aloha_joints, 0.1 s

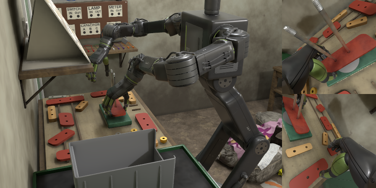R joints 63 63 -62 115 71 -62 15, 474 -217 118, 0 0 -100, 81 58 0, 78, tips 14 0 124, 21 94 126, 4 93 125, -13 94 121, -28 93 108. L joints 87 32 -103 118 43 -75 95, 460 54 67, 0 -6 -100, -100 4 0, 50, tips 17 -14 124, 21 -79 126, 4 -79 125, -13 -78 121, -28 -87 109. Torso joints 464. Base. Camera 701 1181 630, -27 -88 -40, -95 30 -1
[1.527, 0.558, -1.800, 2.059, 0.749, -1.306, 1.658, 0.52, 0.017, -0.014, 0.124, 0.021, -0.079, 0.126, 0.004, -0.079, 0.125, -0.013, -0.078, 0.121, -0.028, -0.087, 0.109, 1.099, 1.097, -1.085, 2.008, 1.246, -1.083, 0.256, 0.82, 0.014, 0.000, 0.124, 0.021, 0.094, 0.126, 0.004, 0.093, 0.125, -0.013, 0.094, 0.121, -0.028, 0.093, 0.108, 0.464, 0.000, 0.000, 0.000]

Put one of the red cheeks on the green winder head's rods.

[1.507, 0.552, -1.821, 2.047, 0.718, -1.290, 1.673, 0.36, 0.017, -0.048, 0.115, 0.021, -0.060, 0.122, 0.004, -0.069, 0.123, -0.012, -0.073, 0.121, -0.028, -0.087, 0.109, 1.101, 1.098, -1.084, 2.010, 1.248, -1.086, 0.257, 0.82, 0.015, 0.000, 0.124, 0.021, 0.093, 0.126, 0.004, 0.094, 0.125, -0.013, 0.094, 0.121, -0.028, 0.093, 0.108, 0.463, 0.000, 0.000, 0.000]
